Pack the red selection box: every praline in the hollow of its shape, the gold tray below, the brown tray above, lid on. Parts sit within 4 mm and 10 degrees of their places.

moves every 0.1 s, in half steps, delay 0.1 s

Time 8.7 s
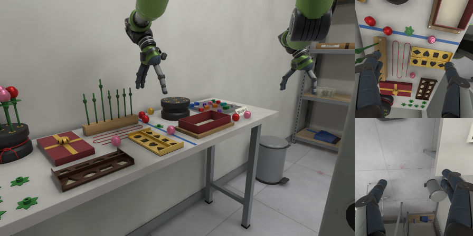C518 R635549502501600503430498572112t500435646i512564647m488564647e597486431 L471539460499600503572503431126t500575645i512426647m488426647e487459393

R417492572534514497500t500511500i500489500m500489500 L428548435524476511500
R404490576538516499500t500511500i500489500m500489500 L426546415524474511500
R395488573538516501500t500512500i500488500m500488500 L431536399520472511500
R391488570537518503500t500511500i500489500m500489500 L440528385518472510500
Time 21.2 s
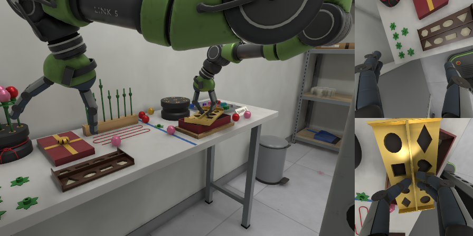C518 R526566471508600495589491455011t500485644i512513647m488513647e592489402 L433538359457590511588539529126t500575645i512426647m488426647e524488323

R502428500502494502500t500501501
R502412498503486504500t500501500
R502400498503474506500
R502408498501470508500
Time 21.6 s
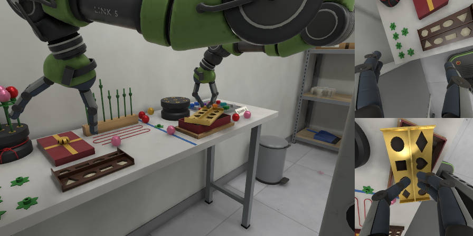C518 R526554471507600497591492460012t500485645i512514647m488514647e594489400 L433538359457590511588539529126t500575645i512426647m488426647e524488323

R502426500501474506500
R502454498501482504500
hold
hold
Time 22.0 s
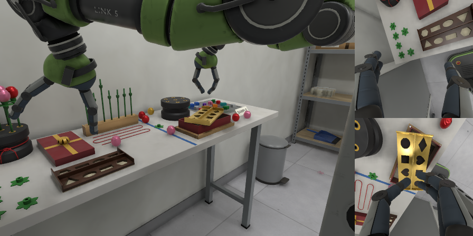C518 R526542471504600499596496473012t500485645i512514647m488514647e594489399 L433538359457590511588539529126t500575645i512426647m488426647e524488323

R502498500
hold
hold
B500498501
B500490504
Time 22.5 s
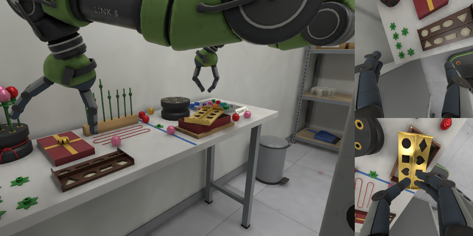C518 R526542471504600499596496474012t500485645i512514647m488514647e594489399 L433538359457590511588539529126t500575645i512426647m488426647e524488323

B500480508
B499469513
B499459517
B499450520
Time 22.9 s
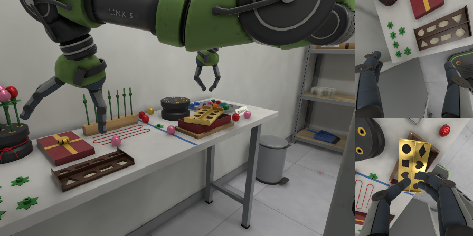C518 R529542476504600499597496477012t500485645i512514647m488514647e598489405 L439538362457590510587538532126t500575645i512426647m488426647e530488328

B500444522
B500439524
B500436526
B500435527
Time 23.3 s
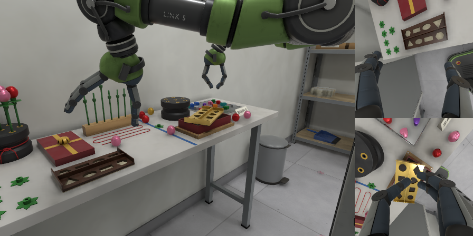C518 R538542492504600499598496483012t500485645i512514647m488514647e611489424 L457537371456590507584539537126t500575645i512426647m488426647e548488342

B500435527
B500437526
B500441524
B499447522
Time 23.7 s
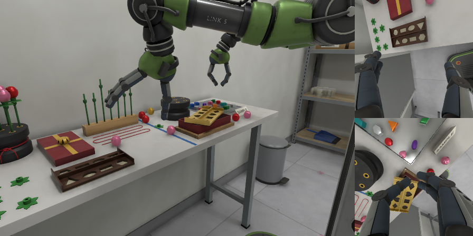C518 R547542509504600499600496491012t500485645i512514647m488514647e624489447 L475537382456590503581539544126t500575645i512426647m488426647e568488360

B499454519
B499463515
B500473511
B500483507
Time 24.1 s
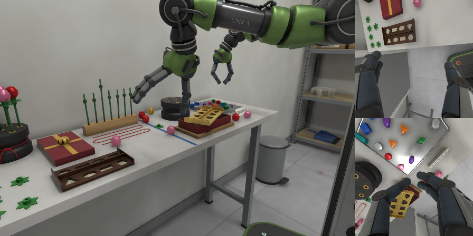C518 R552542521504600499600496496012t500485645i512514647m488514647e633489464 L487537391455589501579539548126t500575645i512426647m488426647e582488375

hold
hold
hold
hold
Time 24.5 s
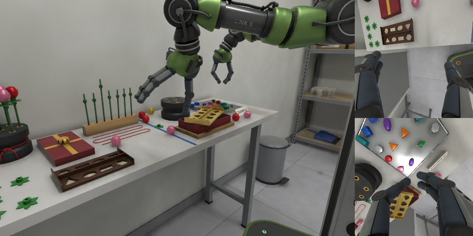C518 R552542522504600500600496497012t500485645i512514647m488514647e635489468 L488538392455590501578539549126t500575645i512426647m488426647e585488378

hold
hold
hold
hold
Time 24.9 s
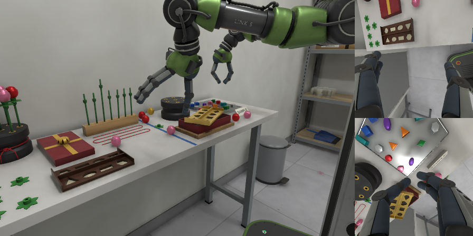C518 R552542522504600500600496497012t500485645i512514647m488514647e635489468 L488538392456590501578539549126t500575645i512426647m488426647e585488378

hold
hold
R502500498 L502500498
R502510500e500512500 L502510500e500512500
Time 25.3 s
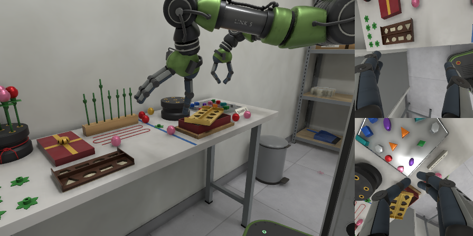C518 R552542522504600500600496497012t500485645i512514647m488514647e635489468 L488538392456590501578539549126t500575645i512426647m488426647e585488378

R502526500e500528500 L502526500e500528500
R502538500e500540500 L502538500e500540500
R502538500e500540500 L502538500e500540500
R502524500e500528500 L502524500e500528500
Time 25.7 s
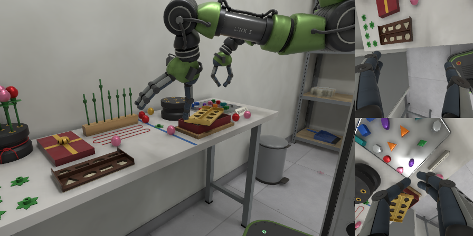C518 R552547522504600500600496497012t500485645i512514647m488514647e635495468 L488543392456590501578539549126t500575645i512426647m488426647e585494378

hold
hold
hold
R491510511500496500500t500497501i500502500m500502500
R478522527500492498500t500493501i500507500m500507500
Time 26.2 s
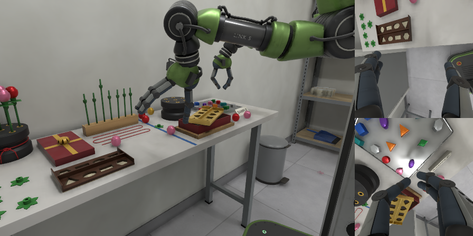C518 R552549522504600500600496497012t500485645i512514647m488514647e634496468 L488544392455590501578539549126t500575645i512426647m488426647e585496378

R459538550500486498500
R445550570502482498500t500495500
R433554586502478498500
R429552597502476498500
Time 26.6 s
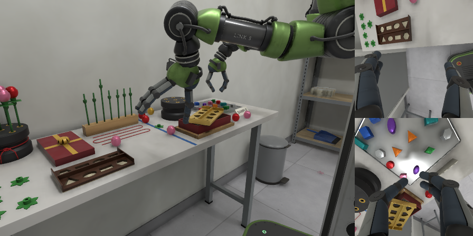C518 R546554529505600500600495504025t500479646i512520647m488520647e627496474 L488544392456590501578539549126t500575645i512426647m488426647e585496378

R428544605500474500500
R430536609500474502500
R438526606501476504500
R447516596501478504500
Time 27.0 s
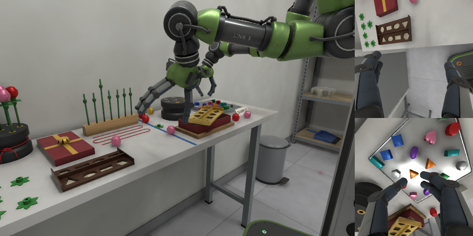C518 R532564550506600501598494521026t500478646i512521647m488521647e605490496 L488545392456590501578539549126t500575645i512426647m488426647e585496378

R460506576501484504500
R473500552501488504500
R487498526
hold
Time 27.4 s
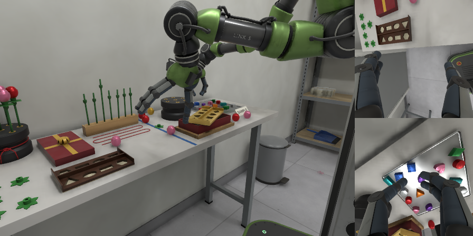C518 R525565563504600501595496530026t500478646i512521647m488521647e597484507 L488545392456590501578539549126t500575645i512426647m488426647e585496378

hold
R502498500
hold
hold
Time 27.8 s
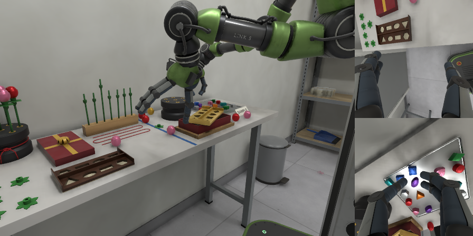C518 R525565563504600501595496531026t500478646i512521647m488521647e597484507 L488544392455590501578539549126t500575645i512426647m488426647e585495378

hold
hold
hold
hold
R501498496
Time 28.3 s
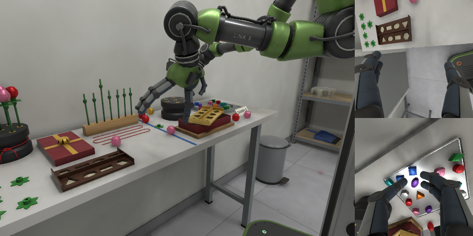C518 R525565564504600501595496531026t500478646i512521647m488521647e597483508 L488544392455590501578539549126t500575645i512426647m488426647e585496378

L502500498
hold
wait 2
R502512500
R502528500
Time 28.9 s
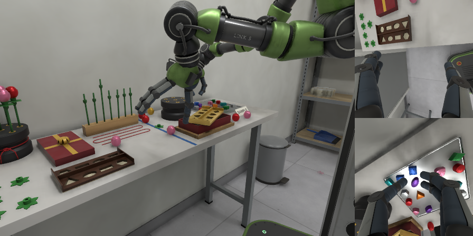C518 R525565563504600501595496531026t500478646i512521647m488521647e597484507 L488545392456590501578539549126t500575645i512426647m488426647e585496378

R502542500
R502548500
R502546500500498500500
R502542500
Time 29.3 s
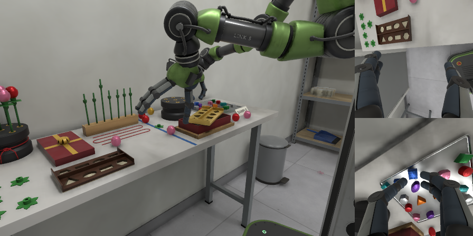C518 R525573564504600501595496531026t500478646i512521647m488521647e595482510 L488545392456590501578539549126t500575645i512426647m488426647e585496378

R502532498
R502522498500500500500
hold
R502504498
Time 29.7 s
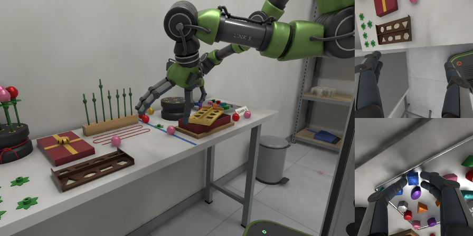C518 R525578564504600501595496531026t500478646i512521647m488521647e591478513 L488545392456590501578539549126t500575645i512426647m488426647e585496378

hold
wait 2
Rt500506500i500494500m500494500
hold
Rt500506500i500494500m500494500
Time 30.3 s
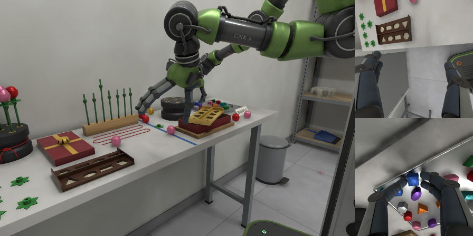C518 R525579563504600501595496531025t500479646i512520647m488520647e590477514 L488545392456590501578539549126t500575645i512426647m488426647e585496378

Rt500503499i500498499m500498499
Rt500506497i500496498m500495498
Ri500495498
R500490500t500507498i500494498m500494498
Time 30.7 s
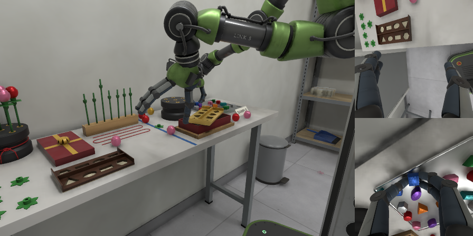C518 R525579563504600501595496531019t500481646i512518647m488518647e590477514 L488545392456590501578539549126t500575645i512426647m488426647e585496378

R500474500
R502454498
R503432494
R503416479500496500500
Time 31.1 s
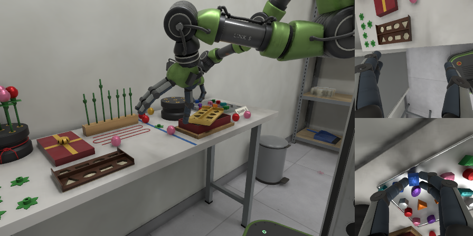C518 R525574564504600501595496531019t500482646i512518647m488518647e592480512 L488545392456590501578539549126t500575645i512426647m488426647e585496378

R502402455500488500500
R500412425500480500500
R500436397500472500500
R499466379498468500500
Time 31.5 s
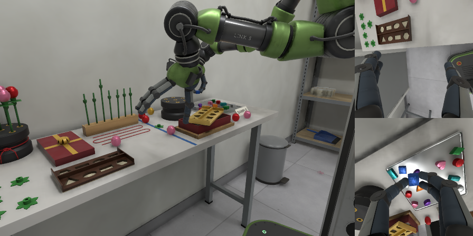C518 R525559556503600502592496538019t500482646i512518647m488518647e599486503 L488545392455590501578539549126t500575645i512426647m488426647e585495378

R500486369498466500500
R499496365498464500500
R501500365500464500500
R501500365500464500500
